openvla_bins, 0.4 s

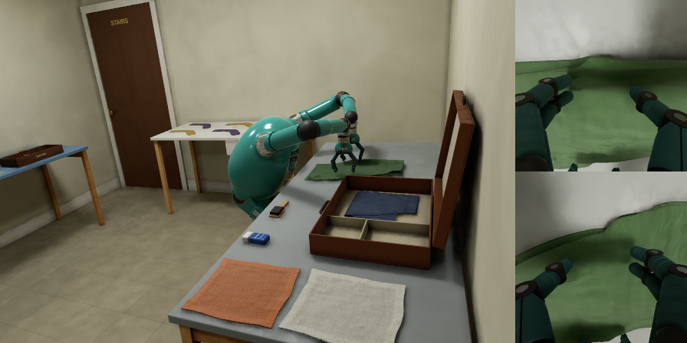R 454 -13 1977, 10 95 31, -92 -3 40, 72, tips 0 -45 146, 12 44 147, -12 44 146. L 536 -77 2149, 10 94 32, 91 4 -41, 72, tips 0 45 145, 12 -44 146, -12 -44 147. Base. Camera 1506, -10 -94 -31

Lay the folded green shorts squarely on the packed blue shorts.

130 143 133 128 128 128 146 128 128 128 128 128 128 128 128 128 130 144 133 128 128 128 147 128 128 128 128 128 128 128 128 128 128 128 128
